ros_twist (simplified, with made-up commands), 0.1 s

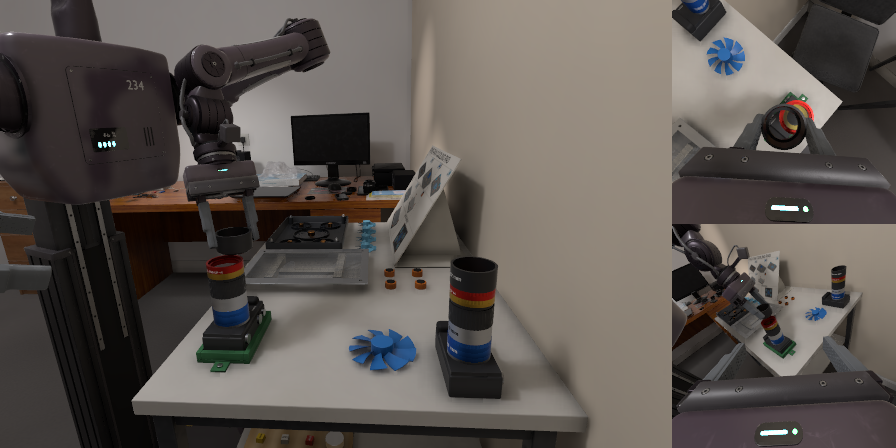R 372 -291 1055, 28 89 -35, 90 -37 -22, 110. L 384 -18 985, 34 -22 -91, -54 -84 1, 57. Base. Camera 807 -462 1166, -45 85 -27, 89 45 -4

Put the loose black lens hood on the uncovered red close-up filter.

right_twist: {linear: {x: 0.000, y: 0.000, z: 0.000}, angular: {x: 0.00, y: 0.00, z: 0.00}}
right_gripper: {position: 0.110}
left_twist: {linear: {x: 0.001, y: -0.063, z: -0.011}, angular: {x: 0.00, y: 0.00, z: 0.00}}
left_gripper: {position: 0.052}
cmd_vel: {linear: {x: 0.000, y: 0.000}, angular: {z: 0.00}}
